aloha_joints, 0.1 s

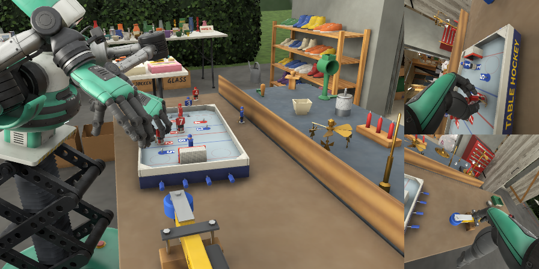R joints 121 93 -76 120 -99 89 -141, 457 -404 227, 0 0 -100, 97 -25 -1, 96, tips 15 -12 123, 21 106 124, 4 106 125, -13 107 122, -28 104 102. L joints 113 13 -95 120 52 -99 72, 439 -48 82, 22 37 -90, -91 42 -4, 18, tips 15 -29 124, 24 -62 126, 6 -62 125, -10 -43 56, -22 -41 51. Torso joints 150. Base. Camera 674 -965 468, -10 91 -39, 99 10 -3
[1.970, 0.223, -1.659, 2.088, 0.913, -1.730, 1.256, 0.19, 0.015, -0.029, 0.124, 0.024, -0.062, 0.126, 0.006, -0.062, 0.125, -0.010, -0.043, 0.056, -0.022, -0.041, 0.051, 2.121, 1.631, -1.323, 2.097, -1.728, 1.559, -2.460, 1.00, 0.015, -0.012, 0.123, 0.021, 0.106, 0.124, 0.004, 0.106, 0.125, -0.013, 0.107, 0.122, -0.028, 0.104, 0.102, 0.150, 0.000, 0.000, 0.000]

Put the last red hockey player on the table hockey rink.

[1.970, 0.223, -1.658, 2.088, 0.913, -1.730, 1.256, 0.30, 0.015, -0.025, 0.124, 0.024, -0.069, 0.126, 0.006, -0.068, 0.125, -0.010, -0.041, 0.063, -0.021, -0.039, 0.057, 2.120, 1.630, -1.323, 2.097, -1.728, 1.559, -2.460, 1.00, 0.015, -0.012, 0.123, 0.021, 0.106, 0.124, 0.004, 0.106, 0.125, -0.013, 0.107, 0.122, -0.028, 0.104, 0.102, 0.150, 0.000, 0.000, 0.000]
